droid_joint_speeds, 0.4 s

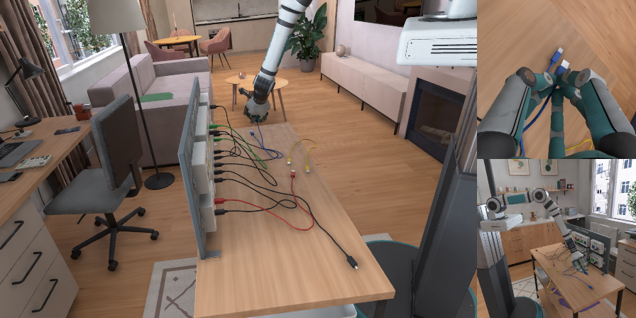R joints -1 75 81 81 -27 69, 720 -107 915, 42 -45 -79, -86 -47 -20, 10, tips 0 -13 145, 11 -4 144, 7 10 145, -7 12 146, -12 -6 146. Torso joints 943. Base. Camera 145 1029 1410, 45 -75 -48, -88 -47 -9

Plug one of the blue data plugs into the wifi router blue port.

[0.00, -0.52, 0.88, -1.60, 0.02, 1.04, 1.00, 0.000, 0.000, 0.000, 0.000, 0.000, 0.000, 0.000, 0.000, 0.000, 0.000, 0.000, 0.000, 0.000, 0.000, 0.000, 0.000, 0.000, 0.000, 0.000]
